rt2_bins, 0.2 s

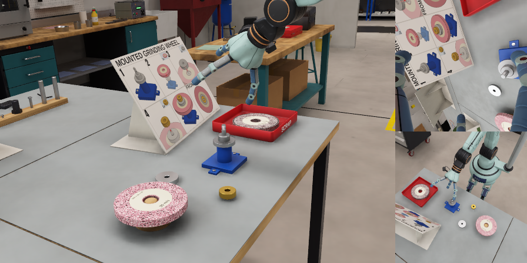R 511 -98 220, 69 -16 -71, -40 74 -54, 142, tips 0 -92 141, 79 46 141, -80 46 141. Base. Camera 94 827 476, 44 -82 -37, -89 -45 -5

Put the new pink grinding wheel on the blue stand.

0 129 166 130 141 116 133 0 128 128 128 128 128 128 128 128 128 128 128 128
